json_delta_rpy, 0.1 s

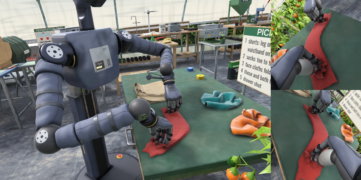R 476 -82 842, 0 0 -100, 14 99 0, 0, tips 16 39 126, 22 52 126, 7 52 126, -13 47 121, -28 49 109. L 407 158 842, 0 0 -100, -71 71 0, 0, tips 17 -42 125, 23 -53 127, 8 -51 127, -12 -47 121, -28 -49 109. Base. Camera 794 -590 1317, -58 72 -38, 80 60 -9

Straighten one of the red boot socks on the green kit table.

{"right": {"position": {"x": -0.3, "y": -1.5, "z": -0.1}, "thumb": {"thumb_x": -1.7, "thumb_y": -8.0, "thumb_z": 5.9}, "index": {"index_x": 1.2, "index_y": 7.4, "index_z": 4.3}, "middle": {"middle_x": -0.2, "middle_y": 4.3, "middle_z": 1.2}, "ring": {"ring_x": -0.5, "ring_y": 4.6, "ring_z": 1.1}, "little": {"little_x": -1.4, "little_y": 3.8, "little_z": 1.0}}, "left": {"position": {"x": -1.1, "y": 1.1, "z": -0.1}, "thumb": {"thumb_x": -1.2, "thumb_y": 8.2, "thumb_z": 5.7}, "index": {"index_x": 1.4, "index_y": -7.0, "index_z": 3.7}, "middle": {"middle_x": 0.0, "middle_y": -4.2, "middle_z": 1.4}, "ring": {"ring_x": -0.5, "ring_y": -4.0, "ring_z": 1.0}, "little": {"little_x": -1.5, "little_y": -3.3, "little_z": 1.0}}}
